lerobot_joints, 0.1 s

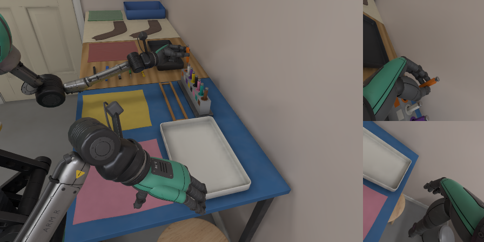R joints 41 39 -20 122 34 -99 35, 516 -210 930, 0 0 -100, 100 0 0, 96, tips 15 -12 123, 21 106 124, 4 106 125, -13 107 122, -28 104 102. L joints 24 20 11 89 -21 -23 125, 681 457 935, 98 -21 -5, -21 -98 0, 8, tips 14 -35 125, 25 -57 126, 6 -59 126, -10 -42 58, -21 -40 53. Torso joints 206. Base. Camera 478 -461 1349, 16 75 -64, 98 -17 5
{"right_j1.pos": 41.3, "right_j2.pos": 39.3, "right_j3.pos": -20.0, "right_j4.pos": 122.3, "right_j5.pos": 34.5, "right_j6.pos": -98.8, "right_j7.pos": 34.7, "right_grip.pos": 100, "right_thumb_x.pos": 15.0, "right_thumb_y.pos": -12.0, "right_thumb_z.pos": 123.1, "right_index_x.pos": 21.1, "right_index_y.pos": 105.6, "right_index_z.pos": 124.2, "right_middle_x.pos": 4.0, "right_middle_y.pos": 106.3, "right_middle_z.pos": 125.3, "right_ring_x.pos": -12.5, "right_ring_y.pos": 106.7, "right_ring_z.pos": 121.6, "right_little_x.pos": -28.1, "right_little_y.pos": 104.4, "right_little_z.pos": 102.2, "left_j1.pos": 23.9, "left_j2.pos": 20.2, "left_j3.pos": 10.6, "left_j4.pos": 89.0, "left_j5.pos": -20.5, "left_j6.pos": -23.4, "left_j7.pos": 124.5, "left_grip.pos": 9, "left_thumb_x.pos": 14.4, "left_thumb_y.pos": -34.8, "left_thumb_z.pos": 124.9, "left_index_x.pos": 24.5, "left_index_y.pos": -56.9, "left_index_z.pos": 126.1, "left_middle_x.pos": 6.1, "left_middle_y.pos": -59.3, "left_middle_z.pos": 125.7, "left_ring_x.pos": -10.3, "left_ring_y.pos": -41.7, "left_ring_z.pos": 58.2, "left_little_x.pos": -21.4, "left_little_y.pos": -40.4, "left_little_z.pos": 53.0, "t1.pos": 206.1, "forward.pos": 0.0, "left.pos": 0.0, "turn_left.pos": 0.0}

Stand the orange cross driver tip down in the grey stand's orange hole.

{"right_j1.pos": 41.3, "right_j2.pos": 39.3, "right_j3.pos": -20.0, "right_j4.pos": 122.3, "right_j5.pos": 34.5, "right_j6.pos": -98.8, "right_j7.pos": 34.7, "right_grip.pos": 100, "right_thumb_x.pos": 14.9, "right_thumb_y.pos": -12.0, "right_thumb_z.pos": 123.1, "right_index_x.pos": 21.1, "right_index_y.pos": 105.6, "right_index_z.pos": 124.3, "right_middle_x.pos": 3.9, "right_middle_y.pos": 106.3, "right_middle_z.pos": 125.3, "right_ring_x.pos": -12.6, "right_ring_y.pos": 106.7, "right_ring_z.pos": 121.6, "right_little_x.pos": -28.1, "right_little_y.pos": 104.3, "right_little_z.pos": 102.2, "left_j1.pos": 23.9, "left_j2.pos": 20.4, "left_j3.pos": 10.5, "left_j4.pos": 89.0, "left_j5.pos": -20.1, "left_j6.pos": -23.7, "left_j7.pos": 124.5, "left_grip.pos": 0, "left_thumb_x.pos": 15.5, "left_thumb_y.pos": -43.5, "left_thumb_z.pos": 122.3, "left_index_x.pos": 23.2, "left_index_y.pos": -51.1, "left_index_z.pos": 124.3, "left_middle_x.pos": 5.6, "left_middle_y.pos": -55.6, "left_middle_z.pos": 123.7, "left_ring_x.pos": -10.5, "left_ring_y.pos": -41.9, "left_ring_z.pos": 57.9, "left_little_x.pos": -21.0, "left_little_y.pos": -40.4, "left_little_z.pos": 52.9, "t1.pos": 206.1, "forward.pos": 0.0, "left.pos": 0.0, "turn_left.pos": 0.0}
